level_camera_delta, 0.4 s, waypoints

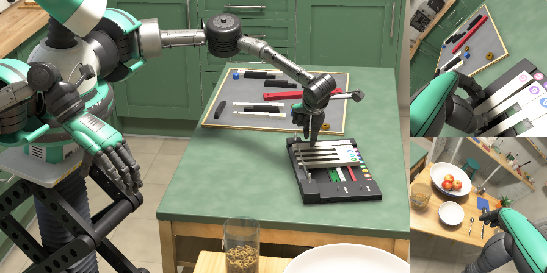R -207 645 1098, 1 100 0, 89 0 -45, 96, tips 15 -12 123, 21 106 124, 4 106 125, -13 107 122, -28 104 102. L 249 861 1634, -7 100 2, 2 3 -100, 29, tips 15 -24 124, 24 -67 126, 7 -68 126, -10 -43 56, -22 -41 51. Base. Camera 915, -2 46 89, 100 4 0

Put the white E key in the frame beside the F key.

R500500500t500500500 L499467500500500500499t500498500i500499500m500500500r500502505l501502507 B500500500
